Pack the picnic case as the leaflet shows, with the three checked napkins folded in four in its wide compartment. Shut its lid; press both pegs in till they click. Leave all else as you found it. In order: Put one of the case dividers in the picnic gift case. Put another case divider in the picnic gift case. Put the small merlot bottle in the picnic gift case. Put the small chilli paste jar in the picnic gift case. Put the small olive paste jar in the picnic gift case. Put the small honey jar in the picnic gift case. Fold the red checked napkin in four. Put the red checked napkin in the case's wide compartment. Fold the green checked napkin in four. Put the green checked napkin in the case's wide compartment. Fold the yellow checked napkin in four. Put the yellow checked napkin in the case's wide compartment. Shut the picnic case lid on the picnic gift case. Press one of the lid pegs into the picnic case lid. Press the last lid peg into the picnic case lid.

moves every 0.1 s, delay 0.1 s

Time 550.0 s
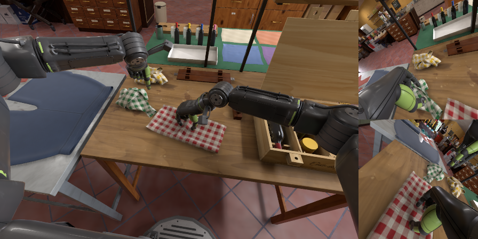C550 R504626352498600501409498542026t515514624i515567626m507543574r490540566l479539560e588567300 L465599382509600503538499407017t515476625i515431626m506457574r490460566l479461560e408538313 E508550

Ri501492499
Ri501493499
hold
R501503498i500496500
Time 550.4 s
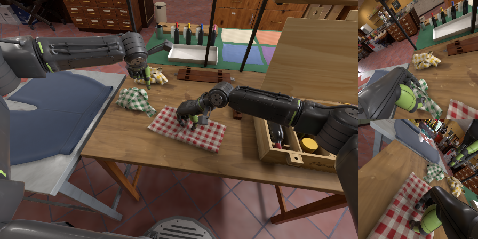C550 R504626352499600501409498542021t515515624i516559625m507543574r490540566l479539560e588567300 L465599382509600503538499407017t515476625i515431626m506457574r490460566l479461560e408538313 E508550

Ri500496500
hold
Ri500495500
hold
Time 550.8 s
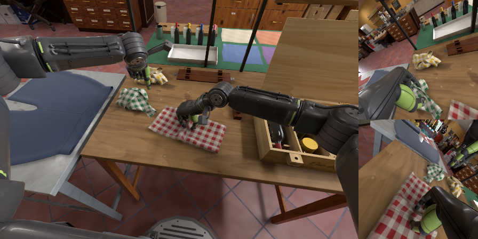C550 R504626352499600501409498542019t515515624i516555625m507543574r490540566l479539560e588567300 L465599382509600503538499407017t515476625i515431626m506457574r490460566l479461560e408538313 E508550

R501504498i501495499
Rt500504500i500497499
Rt501509499i501494498m500500499l500500499
Rt501513499i501492497m500500497r500500497l500500497
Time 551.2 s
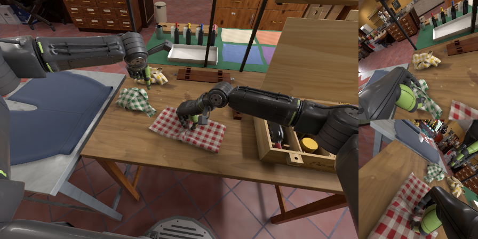C550 R504626352499600501409499542017t514515624i517550625m507543574r490540566l479539560e588567300 L465599382509600503538499407017t515476625i515431626m506457574r490460566l479461560e408538313 E508550

R501503499t501513499i501491497l501500497
Rt501511499i501494498m500500497r500500497
Rt501508499i501496498m500500497r500500497l501501497
Rt501510499i501494498m500500497
